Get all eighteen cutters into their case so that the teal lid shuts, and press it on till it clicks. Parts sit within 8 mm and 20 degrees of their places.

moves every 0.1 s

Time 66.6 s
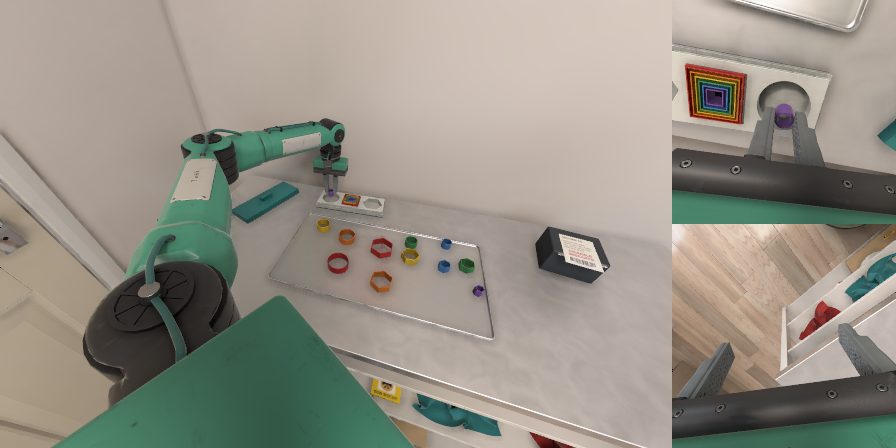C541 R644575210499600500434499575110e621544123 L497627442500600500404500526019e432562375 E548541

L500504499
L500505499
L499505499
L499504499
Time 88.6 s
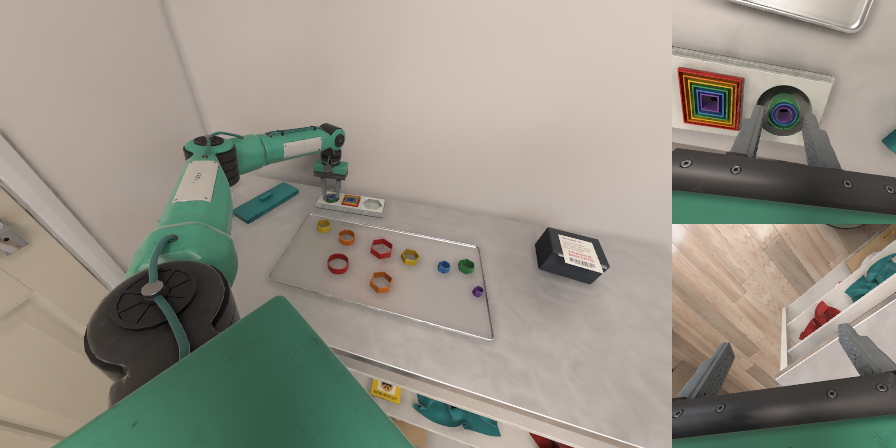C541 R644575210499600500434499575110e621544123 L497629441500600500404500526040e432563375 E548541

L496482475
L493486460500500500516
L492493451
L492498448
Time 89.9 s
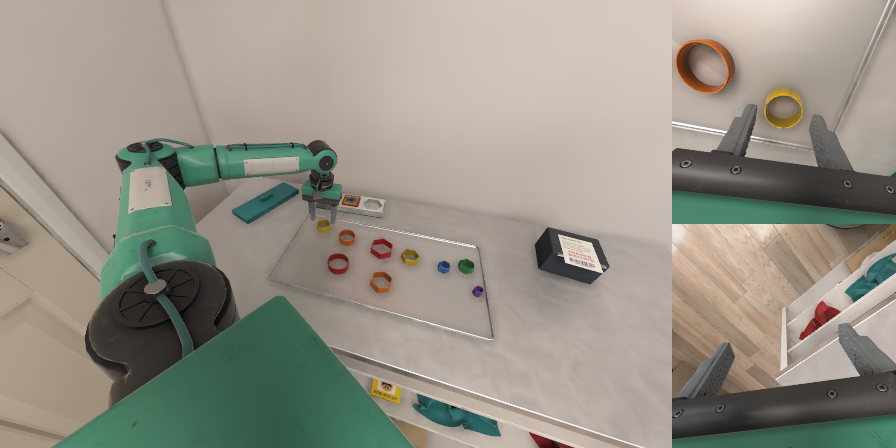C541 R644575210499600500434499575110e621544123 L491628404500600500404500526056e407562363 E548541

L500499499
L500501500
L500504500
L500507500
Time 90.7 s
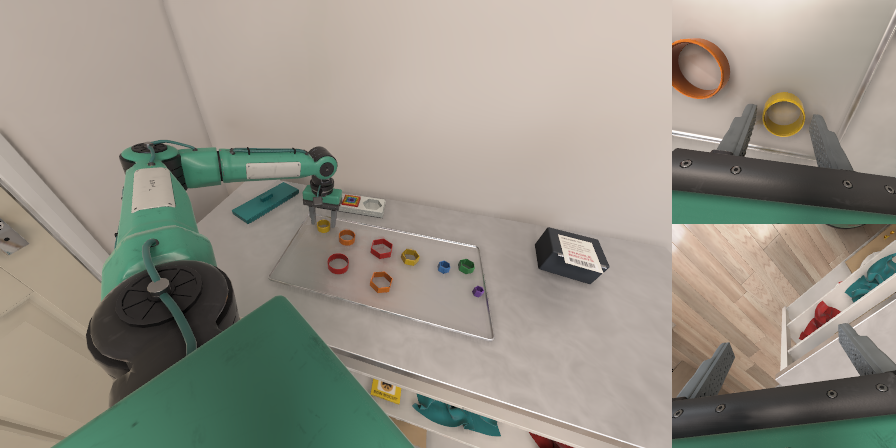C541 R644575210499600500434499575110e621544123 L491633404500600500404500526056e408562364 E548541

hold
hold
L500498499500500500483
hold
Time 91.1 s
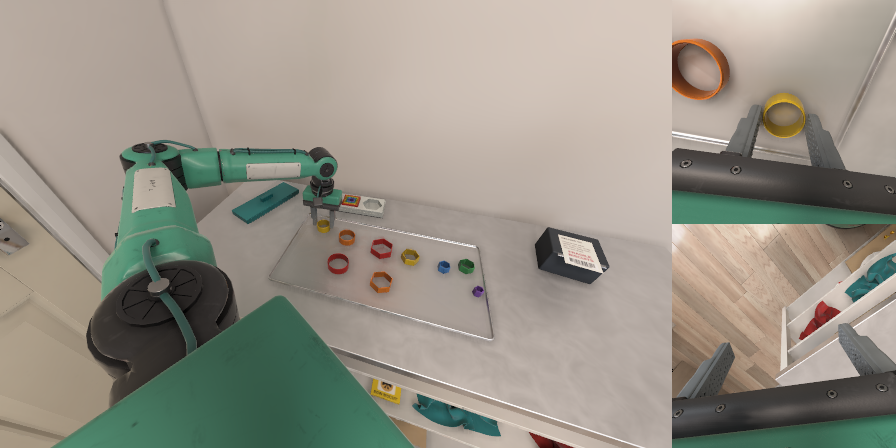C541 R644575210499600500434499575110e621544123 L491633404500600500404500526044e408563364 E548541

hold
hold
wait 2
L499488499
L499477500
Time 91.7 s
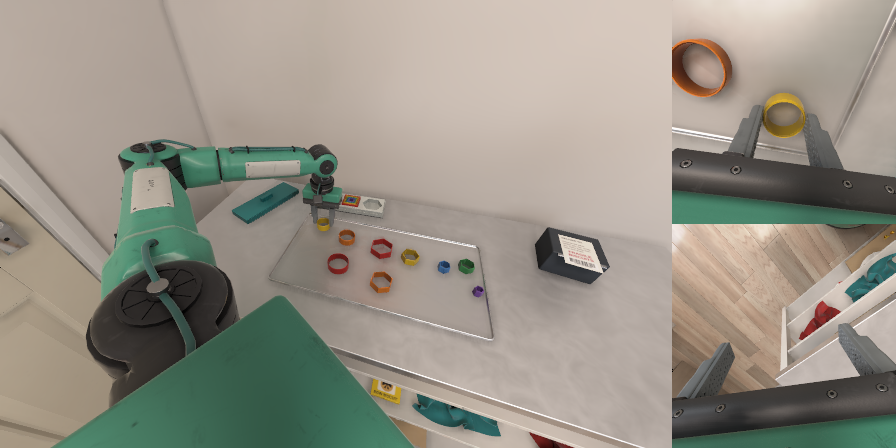C541 R644575210499600500434499575110e621544123 L491630404500600500404500526043e408562364 E548541

L500476506
L502482514
L504488528
Re500499501 L506491541e523497513
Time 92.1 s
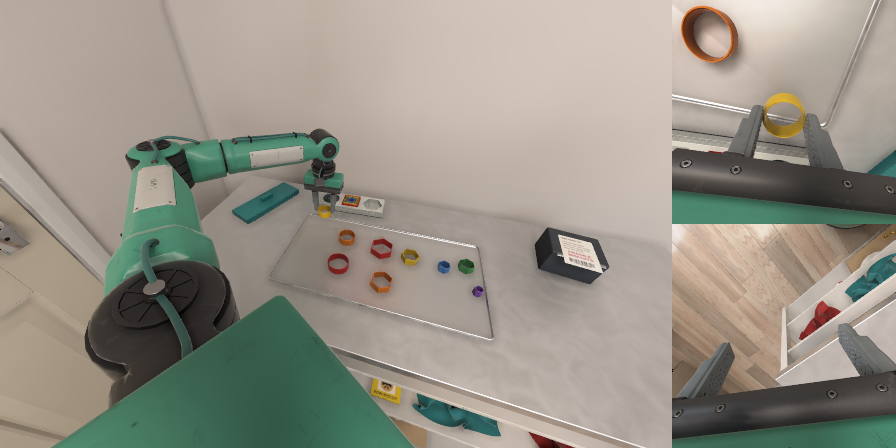C541 R644575210499600500434499575110e621544123 L492623414500600499404500526043e411562366 E548541

L507495547
L507497547
L506500542
L505502537
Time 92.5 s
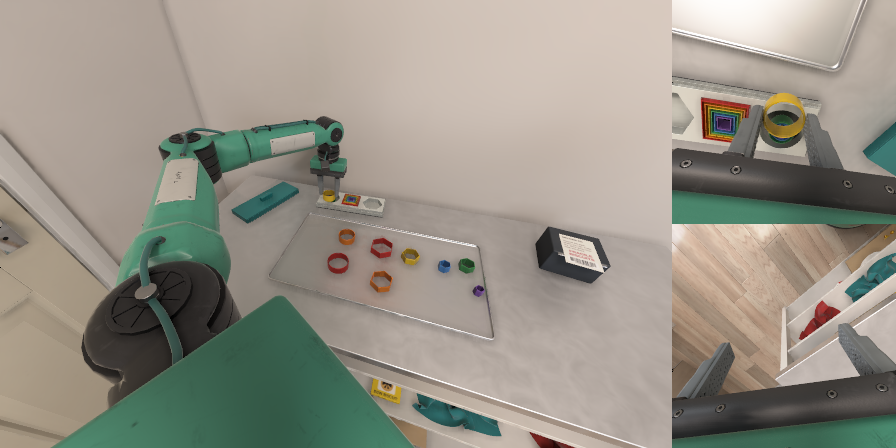C541 R644575210499600500434499575110e621544123 L495622433500600499404500526043e424561372 E548541

L504504530
L503505522
L501506513
L500505505
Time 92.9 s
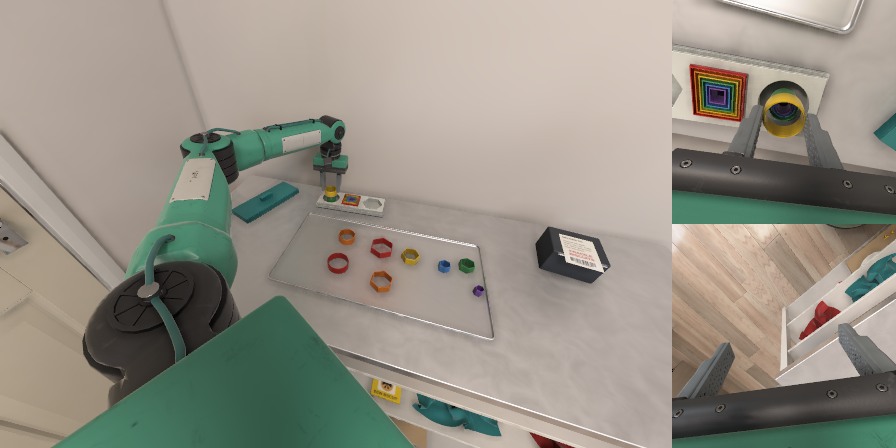C541 R644575210499600500434499575110e621544123 L497625442500600499404500526043e432562375 E548541

L499503500
L499500499
hold
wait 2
L500501499
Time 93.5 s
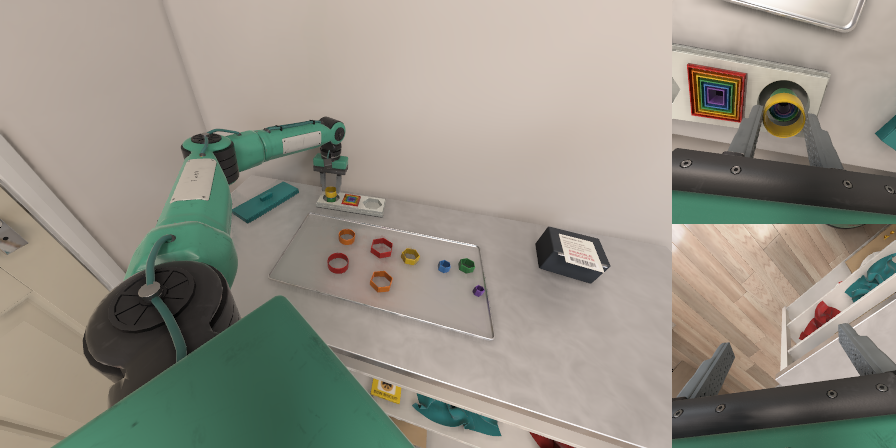C541 R644575210499600500434499575110e621544123 L497625442500600500404500526043e432562375 E548541

L500503499
L500505499
L500505499
L499505500
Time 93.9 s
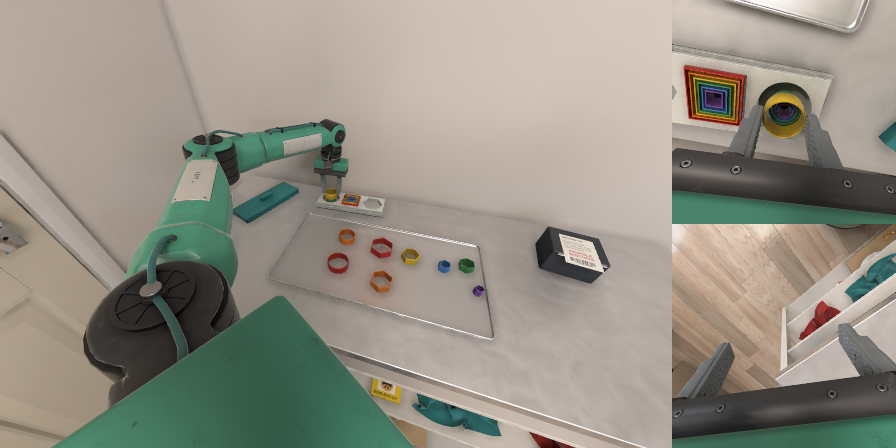C541 R644575210499600500434499575110e621544123 L497627442500600499404500526043e433563375 E548541

L499504500
L500504499
L500504499
L500504499
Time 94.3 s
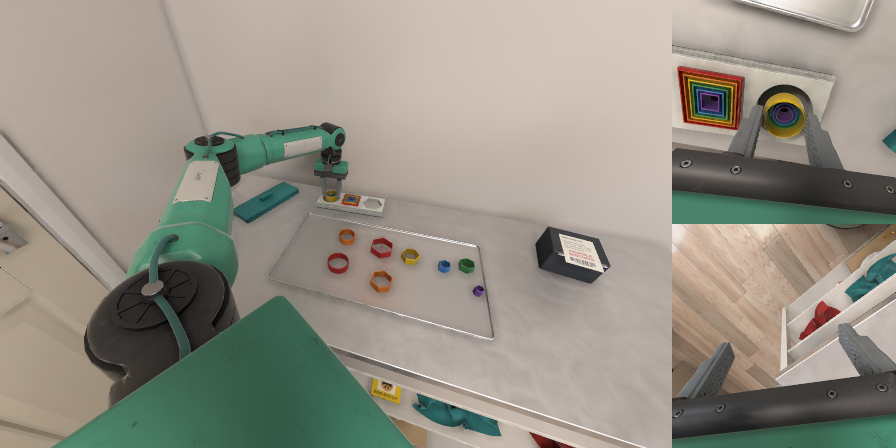C541 R644575210499600500434499575110e621544123 L497630442500600500404500526043e433564375 E548541

L499504499
L499504499
L499503499
L500501499
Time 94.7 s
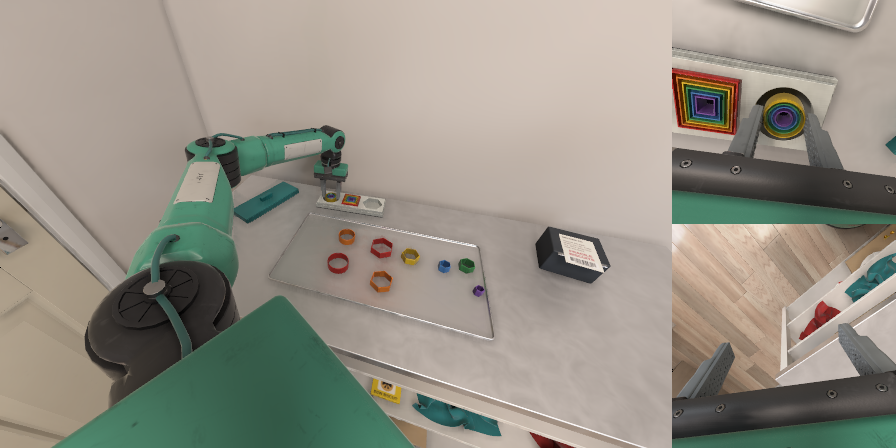C541 R644575210499600500434499575110e621544123 L497632442500600499404500526043e433564375 E548541

L500500499
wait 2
L500500499500500500510
L500500499500500500505
hold
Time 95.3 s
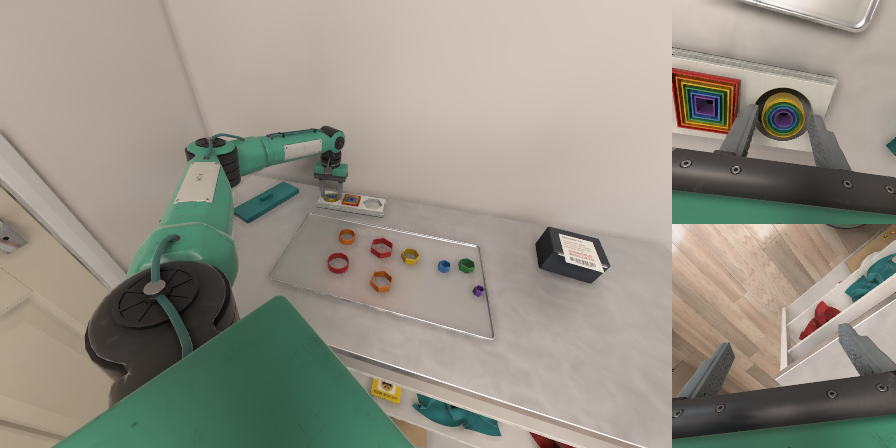C541 R644575210499600500434499575110e621544123 L497632442500600500404500526048e433564375 E548541

hold
L499497499
L499489499
L500482496e497492499
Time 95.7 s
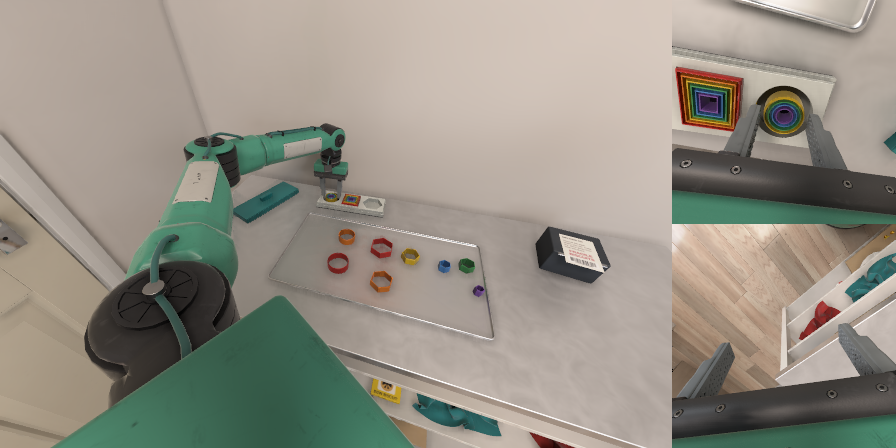C541 R644575210499600500434499575110e621543123 L497629442500600500404500526048e433564375 E548541

L503481486e492491497
L506484474500500500516
L509490462
L510495454
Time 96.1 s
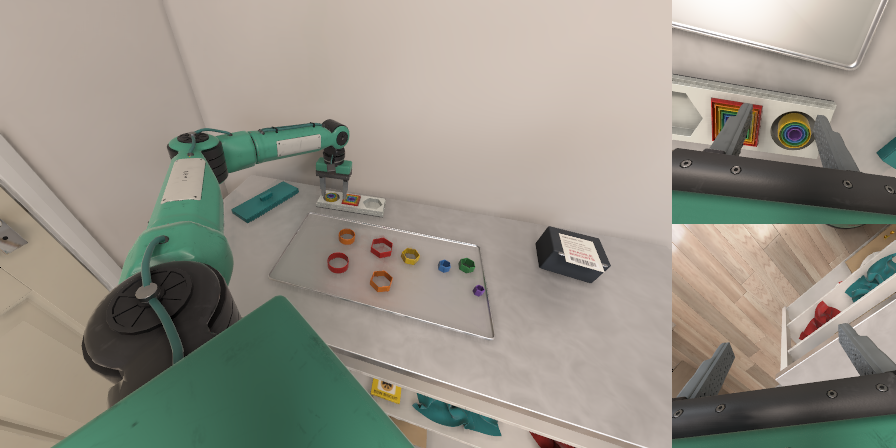C541 R644574210499600500434499575110e621543123 L500624429500600500404500526064e427561373 E548541

L511498451
L511499451
L511500451
L511500452e492498497
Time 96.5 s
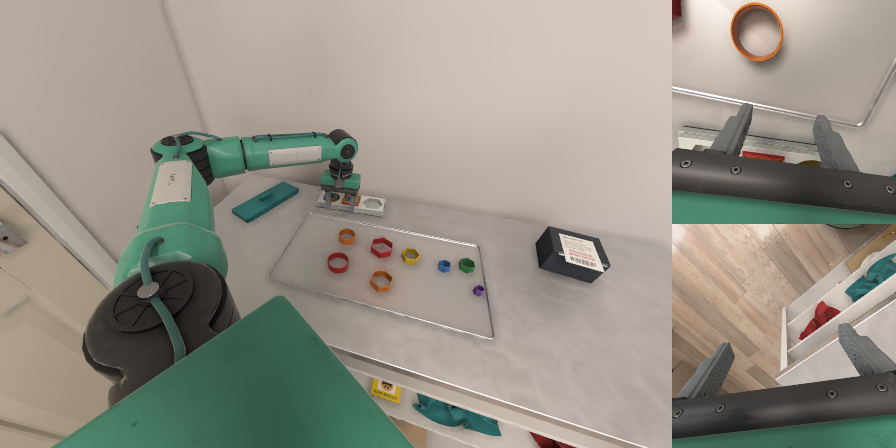C541 R644575210499600500434499575110e621543123 L505624408500600500404500526064e420561370 E548541

L510501456e495497498
L509502461
L508505469
L505507478
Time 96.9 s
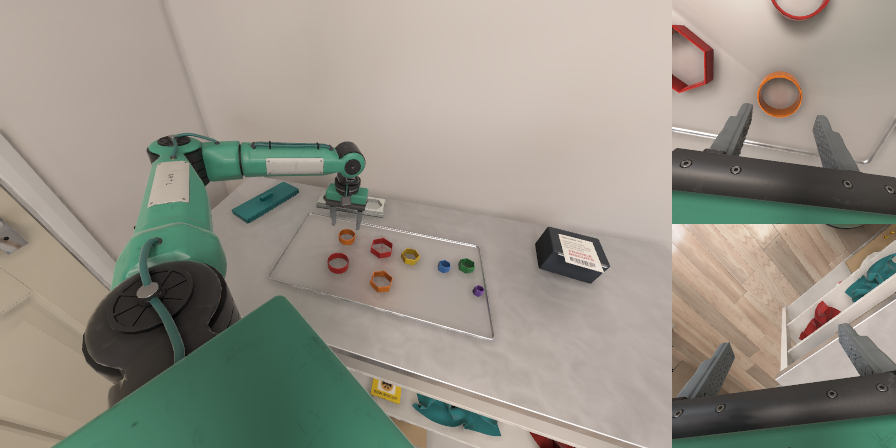C541 R644575210499600500434499575110e621544123 L509626393500600500404500526064e419561370 E548541

L502507488
L500506495
hold
hold
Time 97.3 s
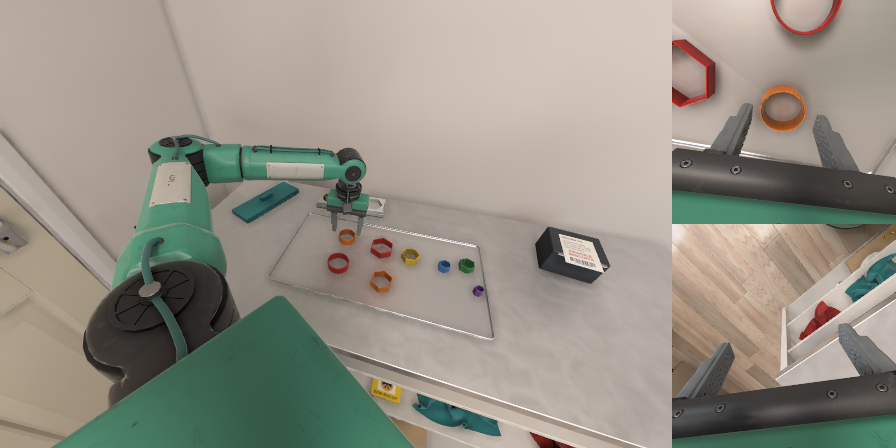C541 R644575210499600500434499575110e621544123 L509628390500600500404500526064e419562370 E548541

L500499500
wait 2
L499502500
L500506500
L500509500
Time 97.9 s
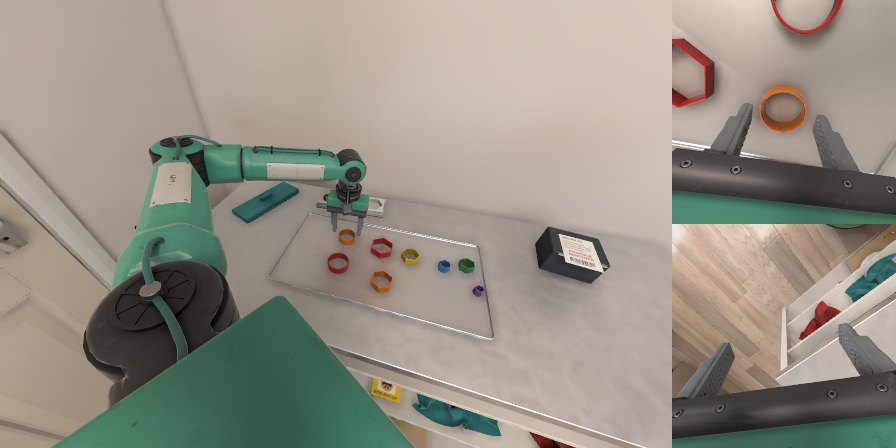C541 R644575210499600500434499575110e621544123 L509629391500600500404500526064e419562370 E548541

L499509499
L499506499
L499503499
hold
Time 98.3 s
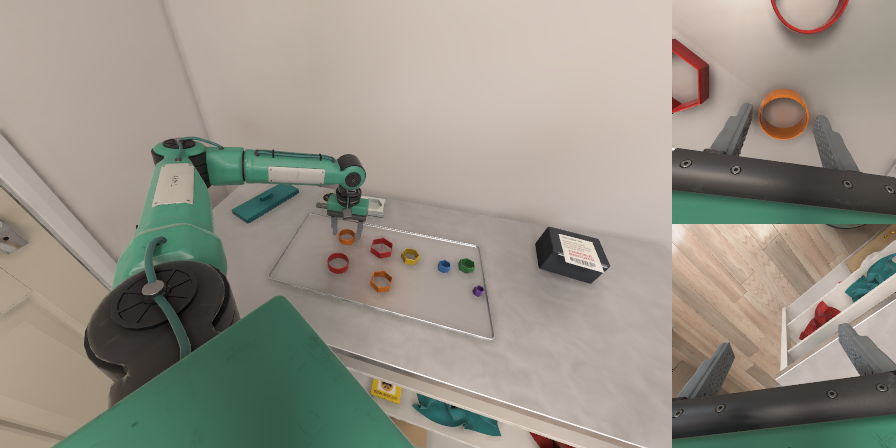C541 R644575210499600500434499575110e621544123 L509632391500600500404500526064e419563370 E548541

L500500499
L500500500500500500483
hold
hold
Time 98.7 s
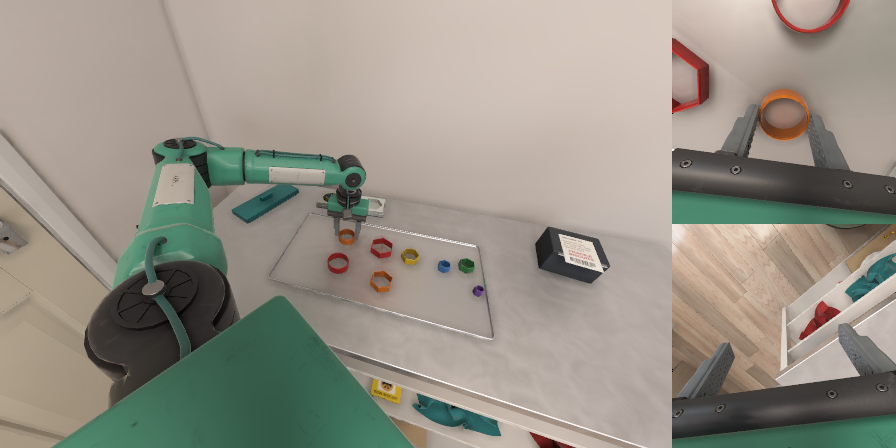C541 R644575210499600500434499575110e621544123 L509633391500600500404500526051e420563370 E548541

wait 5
L499500499
hold
hold
L499488499
L498477501
L497476508
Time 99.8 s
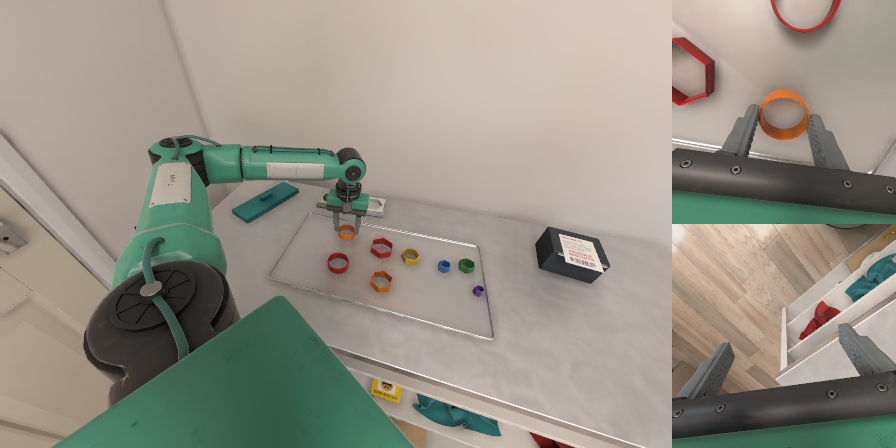C541 R644575210499600500434499575110e621544123 L509627391500600500404500527051e419562370 E548541

L495481517
L492487531
L489491543
L488496548e507497504
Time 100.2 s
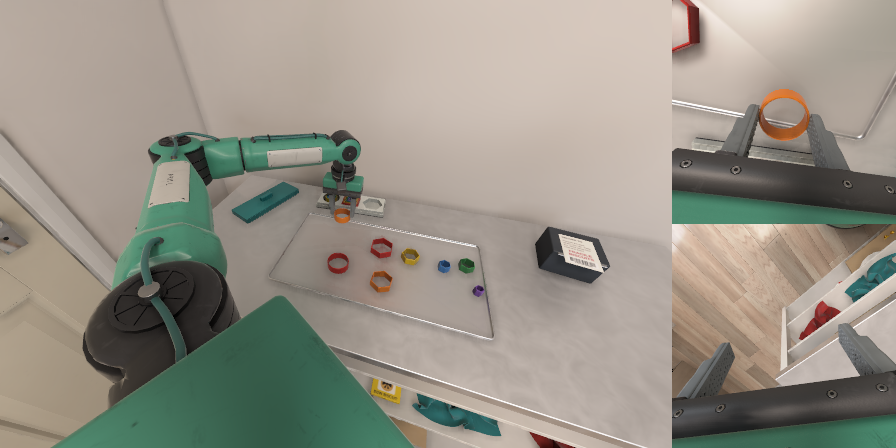C541 R644575210499600500434499575110e621544123 L505622407500600499404500526051e419561370 E548541

L487498549e510497505
L487499548e513500505
L487500547e514500506
L488500545
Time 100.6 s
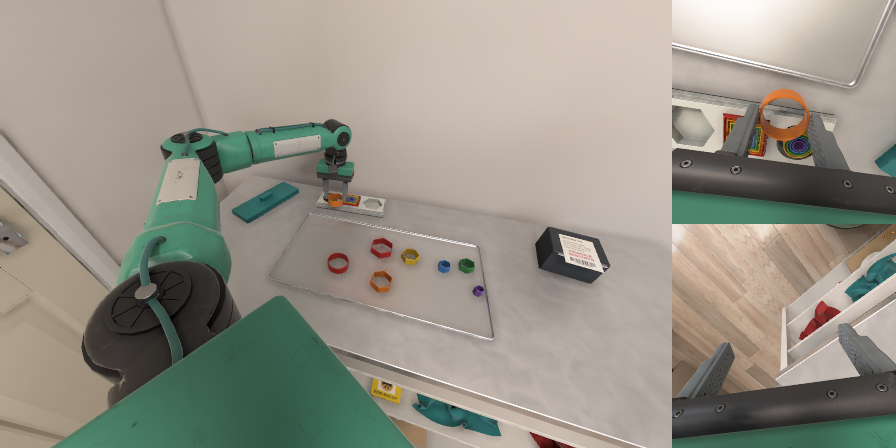C541 R644575210499600500434499575110e621544123 L500622428500600499404501526051e424561372 E548541

L489501541
L492503533
L494505524
L496506514
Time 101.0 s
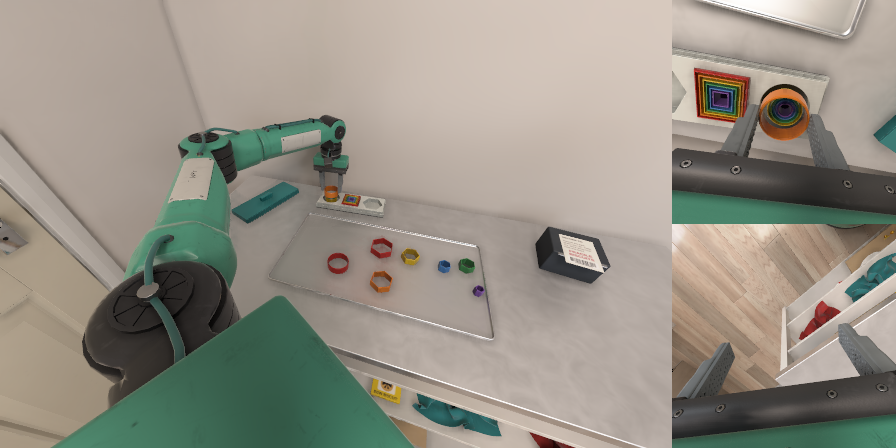C541 R644575210499600500434499575110e621544123 L497624441500600499404500526051e431561374 E548541

L498506505
L499503501501500500500
hold
hold
hold
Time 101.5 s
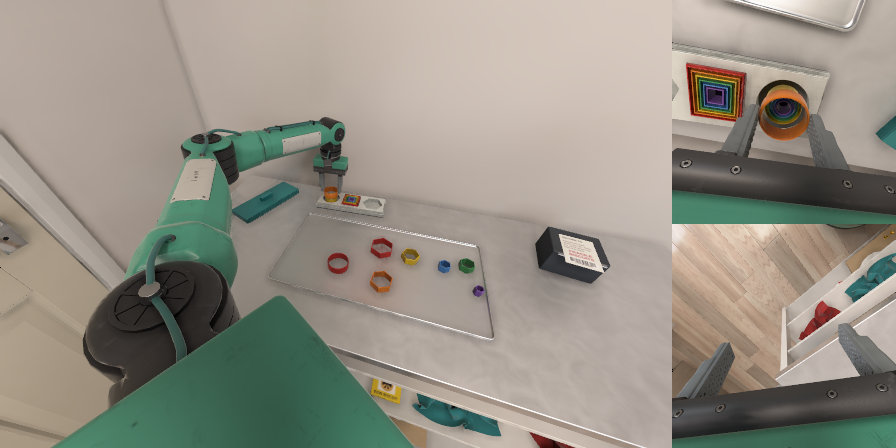C541 R644575210499600500434499575110e621544123 L497626442500600500404500526051e432562375 E548541

L500501499
L501503499
L501505499
L500505499
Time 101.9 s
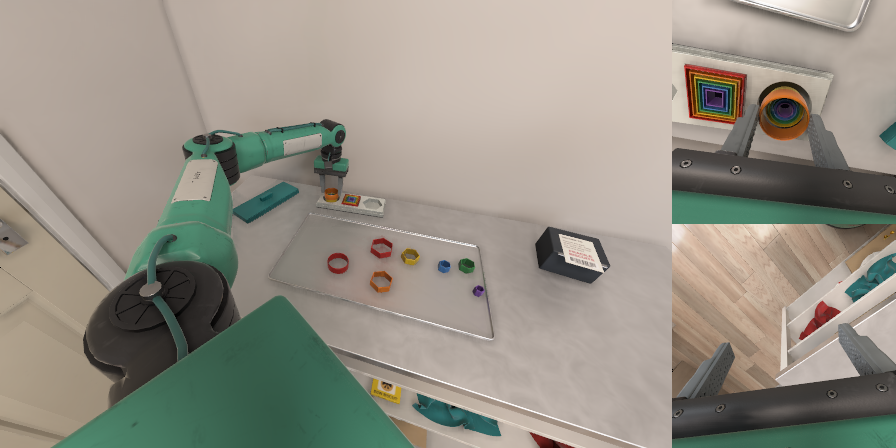C541 R644575210499600500434499575110e621544123 L497628442500600500404500526051e433563375 E548541

L499504499
L499504499
L499504499
L500504499
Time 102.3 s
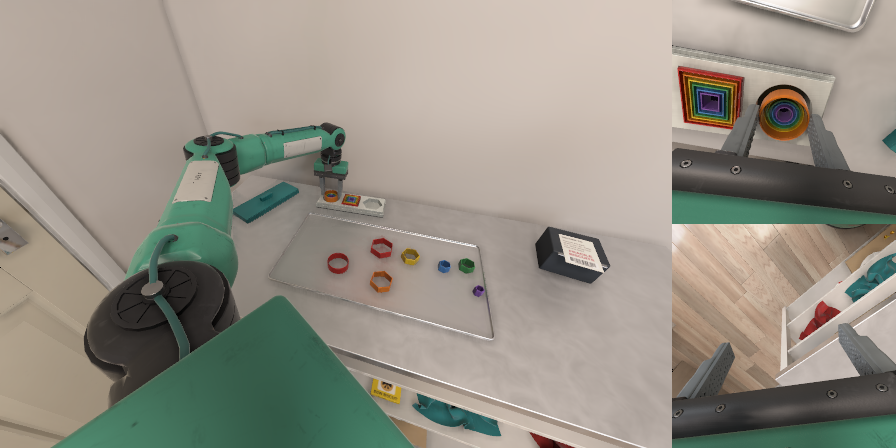C541 R644575210499600500434499575110e621544123 L497630442500600500404500526051e433563375 E548541

L500504499
L500504499
L499504499
L499503499
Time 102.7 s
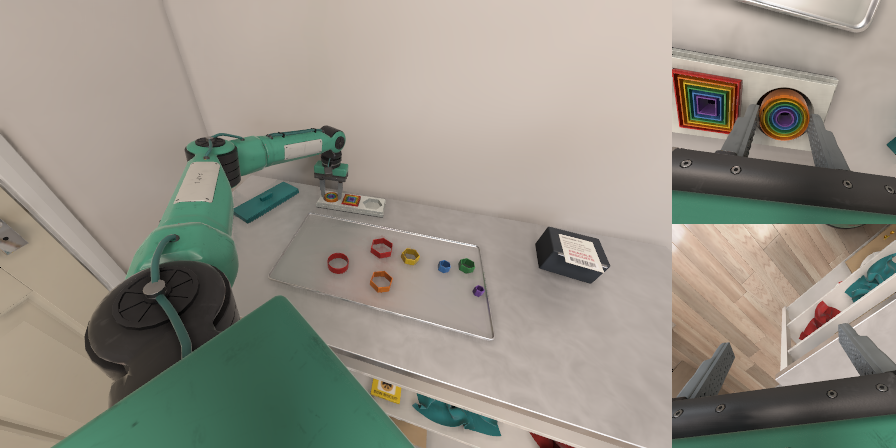C541 R644575210499600500434499575110e621544123 L497632442500600500404500526051e433564375 E548541

hold
hold
L500500499500500500510
L500500499500500500505
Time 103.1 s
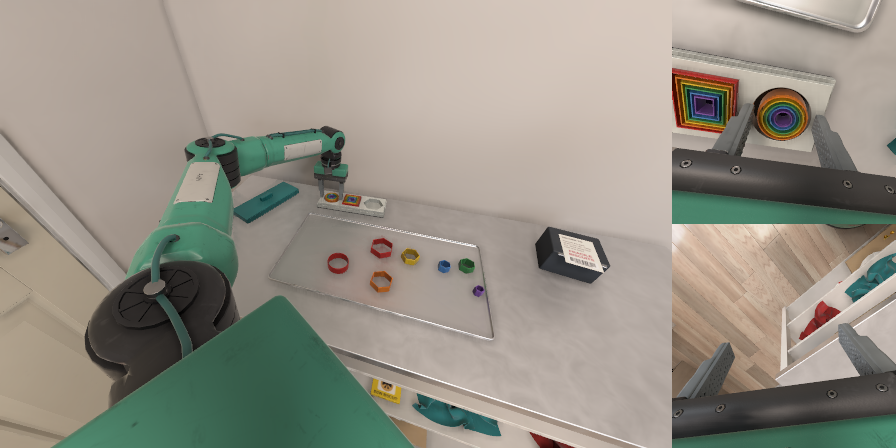C541 R644575210499600500434499575110e621544123 L497632442500600500404500526061e433564375 E548541

hold
hold
L499495499
L499487499
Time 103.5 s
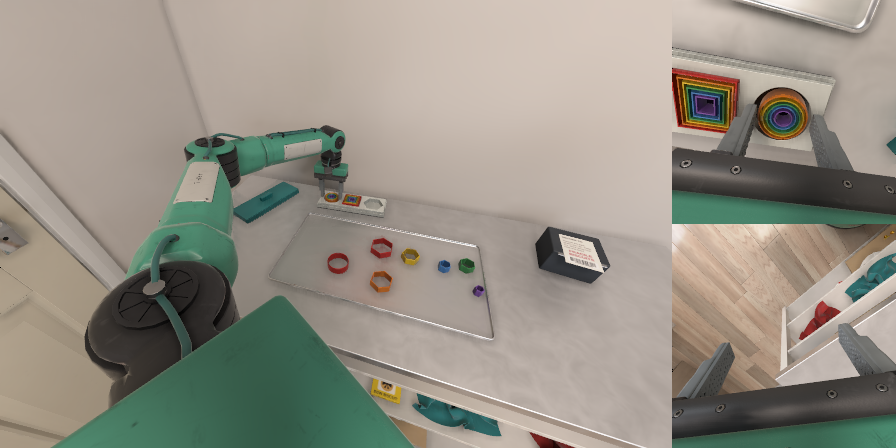C541 R644575210499600500434499575110e621544123 L497631442500600500404500526056e433564375 E548541

L500481493
L501482480
L501486466500500500516e480493494
L502492456e476494491
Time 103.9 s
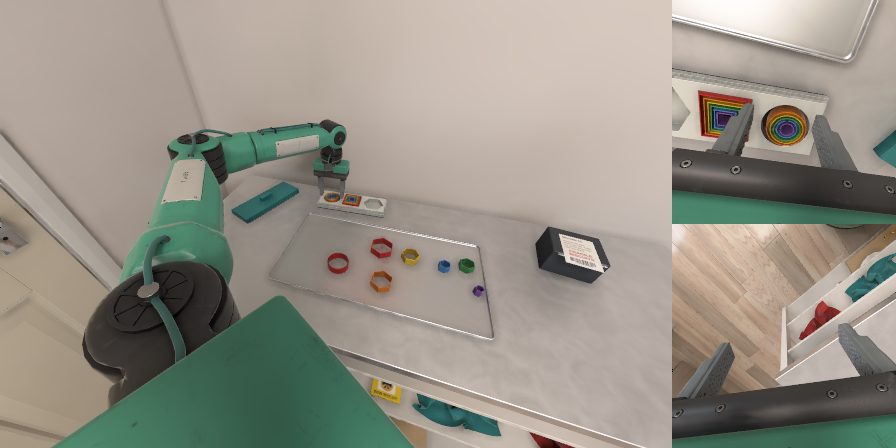C541 R644575210499600500434499575110e621544123 L498624431500600500404500526072e427562373 E548541

L503496450e477497491
L504499448
L503500448
L503500448
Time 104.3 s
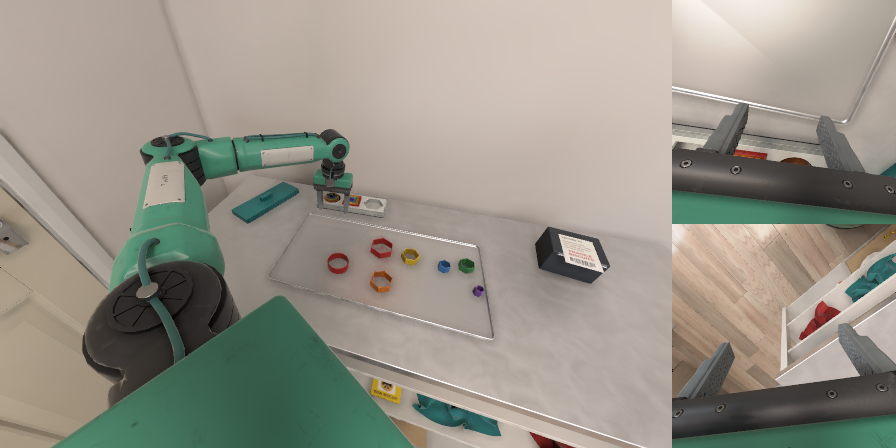C541 R644575210499600500434499575110e621544123 L499624409500600501404500526072e416561369 E548541

L503499448
L503499448
L503499448
L503500448
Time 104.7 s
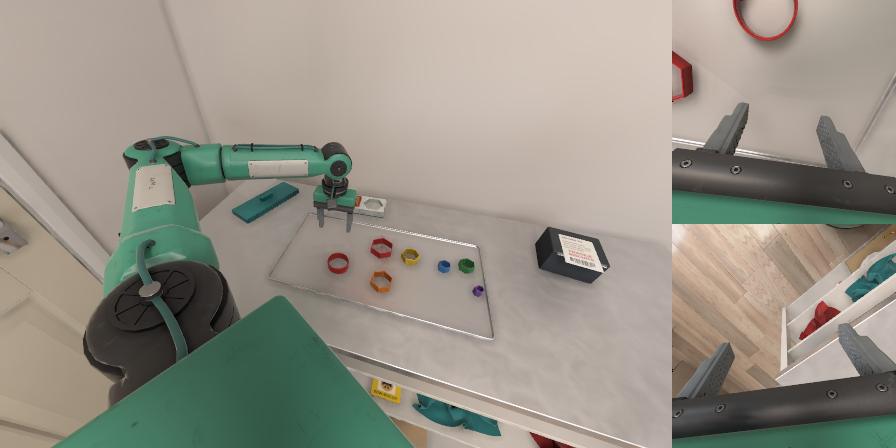C541 R644575210499600500434499575110e621544123 L500624387500600501404500526072e410561365 E548541

L503500450
L503501453
L503503460
L502506469
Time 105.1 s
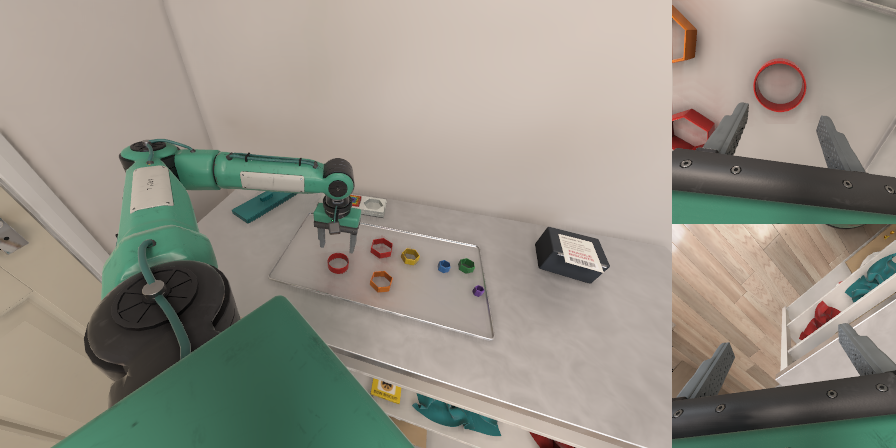C541 R644575210499600500434499575110e621544123 L502625368500600500404500526072e409562364 E548541

L501507480
L500508490
L499506496
L499502499
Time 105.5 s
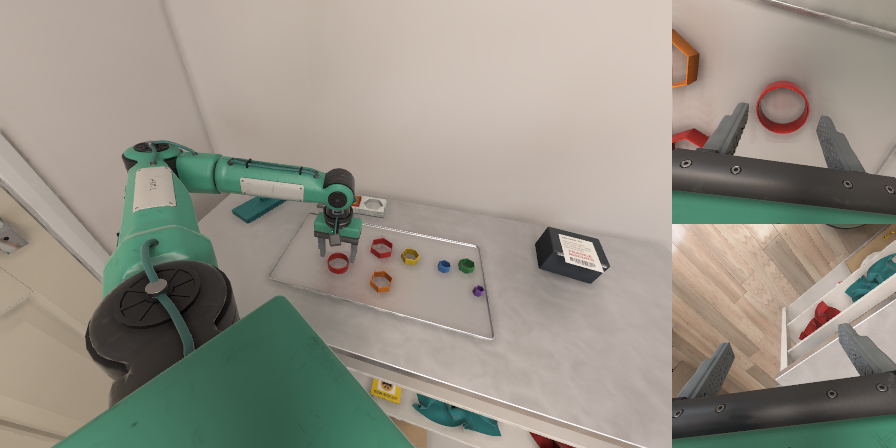C541 R644575210499600500434499575110e621544123 L502628364500600500404500526072e409562365 E548541

hold
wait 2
L500502500
L501506500
L500509499
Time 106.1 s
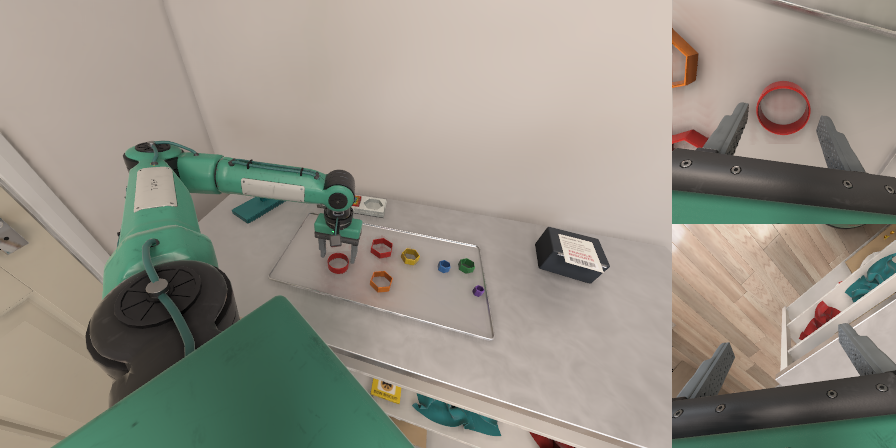C541 R644575210499600500434499575110e621544123 L502630365500600500404500526072e410563365 E548541

L499509499
L499506499
L500504500
hold
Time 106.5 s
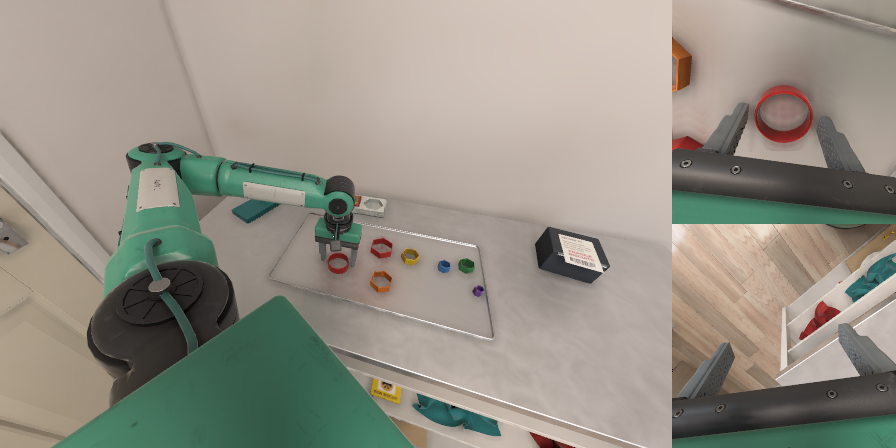C541 R644575210499600500434499575110e621544123 L502633364500600500404500526072e410563365 E548541

hold
L499499499500500500483
hold
hold
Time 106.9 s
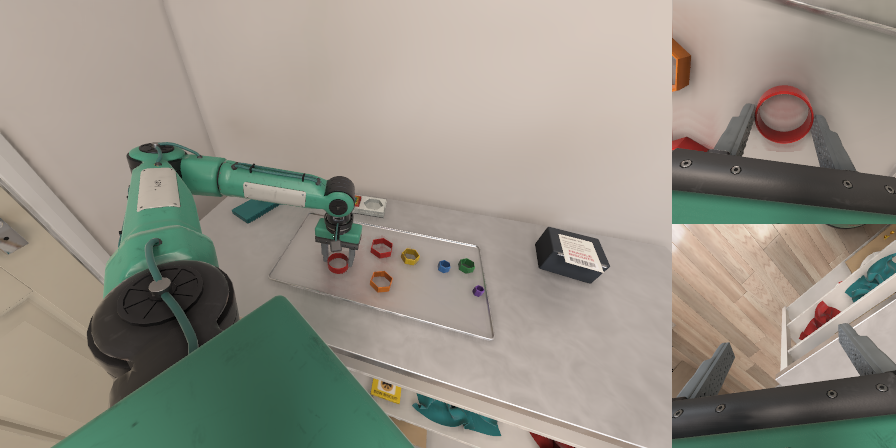C541 R644575210499600500434499575110e621544123 L502633364500600500404500526059e410563365 E548541

hold
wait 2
L499488499
L499477501
L499475509
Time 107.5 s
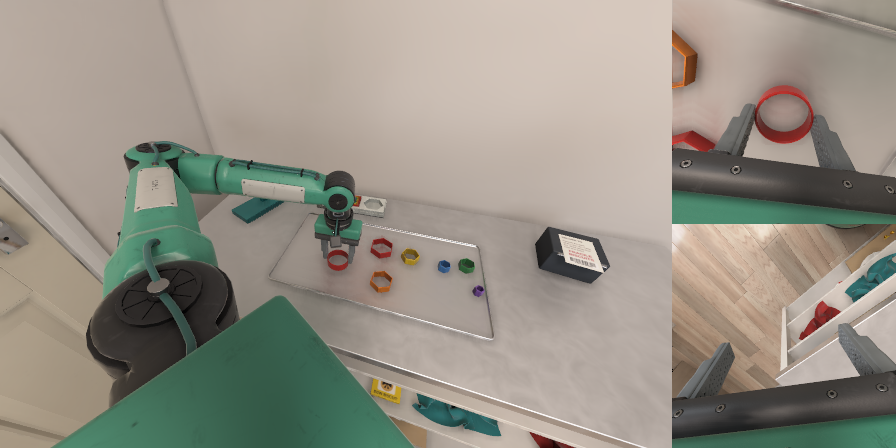C541 R644575210499600500434499575110e621544123 L502628365500600500404500526059e409562365 E548541

L498480519
L497487534e500495501
L496493546e503496503
L496497551e505499504
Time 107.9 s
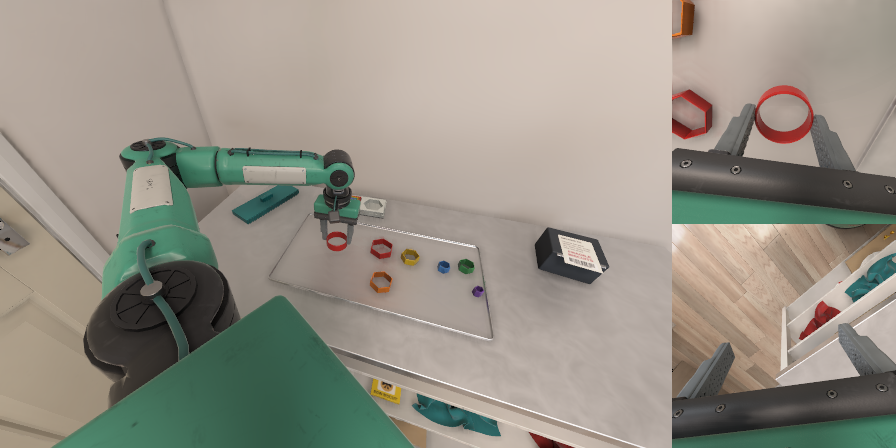C541 R644575210499600500434499575110e621544123 L501622379500600499404500526059e409561365 E548541

L495499551e508500505
L495499551e510499506
L496499551
L496500551
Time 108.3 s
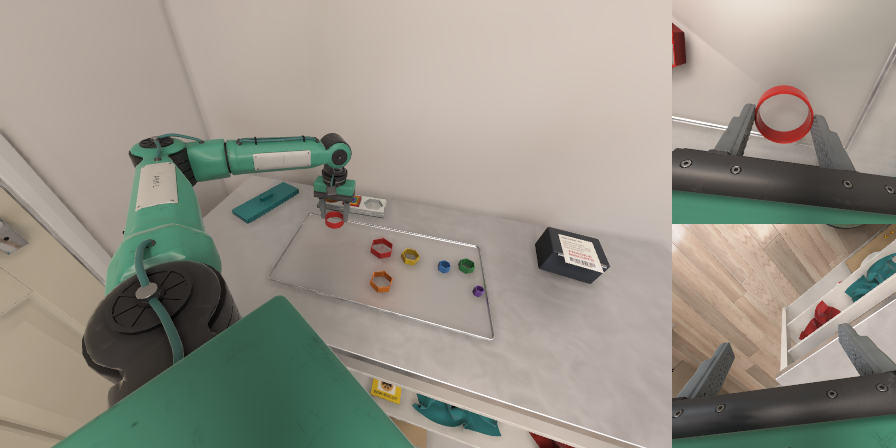C541 R644575210499600500434499575110e621544123 L500622402500600499404500526059e413561367 E548541

L496500551
L496499551
L496499550
L496500547
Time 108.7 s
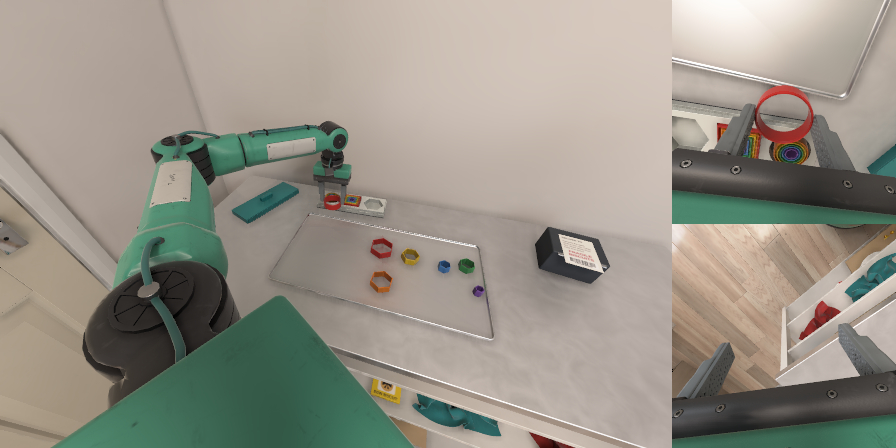C541 R644575210499600500434499575110e621544123 L498622424500600499404501526059e422561371 E548541

L497501543e526499511
L497503535e523497509
L498505526e519500506
L499506515e513503504
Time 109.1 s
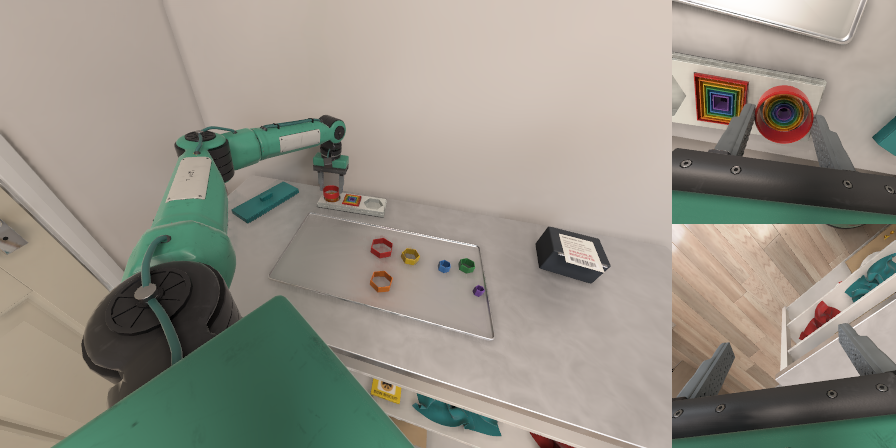C541 R644575210499600500434499575110e621544123 L497623440500600499404500526059e431561374 E548541

L499506506
L500504501
hold
hold
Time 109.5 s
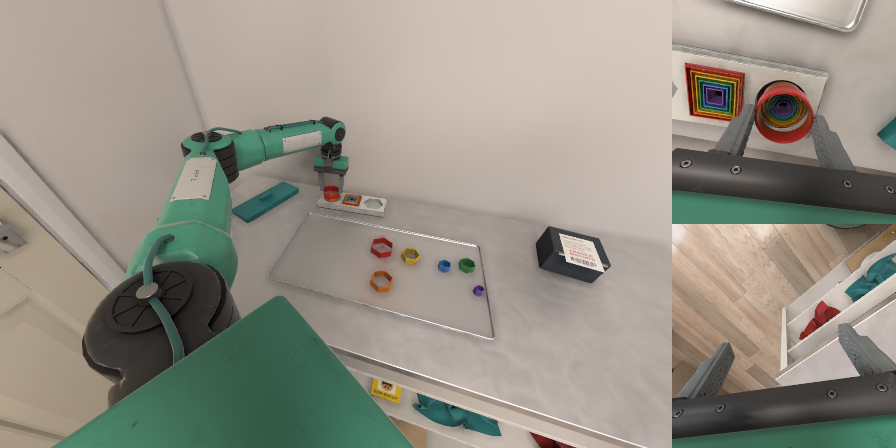C541 R644574210499600500434499575110e621543123 L497625442500600500404500526059e432561375 E548541

hold
hold
L501501499
L502503499
L501504499
